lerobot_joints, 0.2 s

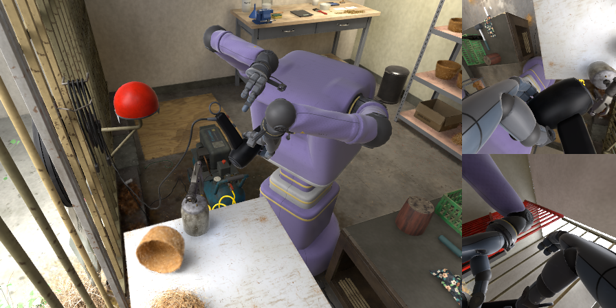R joints 142 9 -96 96 38 -62 73, 578 91 523, 82 11 -57, 45 48 75, 83, tips 17 -11 104, 26 92 107, 7 92 107. L joints 125 25 -92 60 140 -104 152, 567 110 392, -8 -89 -44, 47 -43 77, 49, tips 17 -8 106, 26 -73 107, 7 -73 107. Torso joints 223. Camera 1132 566 923, -56 -54 -62, -70 72 0
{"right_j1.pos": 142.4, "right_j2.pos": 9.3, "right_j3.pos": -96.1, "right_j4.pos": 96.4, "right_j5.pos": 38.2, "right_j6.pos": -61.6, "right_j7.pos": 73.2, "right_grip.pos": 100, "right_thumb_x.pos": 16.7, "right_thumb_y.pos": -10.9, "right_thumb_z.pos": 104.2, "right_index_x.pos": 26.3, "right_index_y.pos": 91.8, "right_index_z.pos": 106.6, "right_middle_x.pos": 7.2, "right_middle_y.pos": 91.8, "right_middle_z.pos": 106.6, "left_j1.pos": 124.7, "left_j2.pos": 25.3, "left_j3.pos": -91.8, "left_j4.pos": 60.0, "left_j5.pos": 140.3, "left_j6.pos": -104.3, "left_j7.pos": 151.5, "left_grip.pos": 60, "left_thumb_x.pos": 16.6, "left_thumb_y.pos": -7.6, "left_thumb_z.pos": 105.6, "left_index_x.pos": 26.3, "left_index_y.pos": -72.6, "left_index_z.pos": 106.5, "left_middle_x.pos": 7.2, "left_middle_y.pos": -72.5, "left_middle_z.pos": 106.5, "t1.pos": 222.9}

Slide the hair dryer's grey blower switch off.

{"right_j1.pos": 141.1, "right_j2.pos": 9.4, "right_j3.pos": -98.0, "right_j4.pos": 94.3, "right_j5.pos": 36.5, "right_j6.pos": -58.8, "right_j7.pos": 73.7, "right_grip.pos": 100, "right_thumb_x.pos": 16.7, "right_thumb_y.pos": -10.8, "right_thumb_z.pos": 104.2, "right_index_x.pos": 26.3, "right_index_y.pos": 91.7, "right_index_z.pos": 106.6, "right_middle_x.pos": 7.2, "right_middle_y.pos": 91.7, "right_middle_z.pos": 106.6, "left_j1.pos": 124.8, "left_j2.pos": 25.5, "left_j3.pos": -91.7, "left_j4.pos": 60.3, "left_j5.pos": 140.3, "left_j6.pos": -104.1, "left_j7.pos": 151.4, "left_grip.pos": 42, "left_thumb_x.pos": 18.2, "left_thumb_y.pos": -36.4, "left_thumb_z.pos": 99.7, "left_index_x.pos": 26.3, "left_index_y.pos": -50.5, "left_index_z.pos": 101.4, "left_middle_x.pos": 7.2, "left_middle_y.pos": -59.6, "left_middle_z.pos": 104.5, "t1.pos": 222.9}
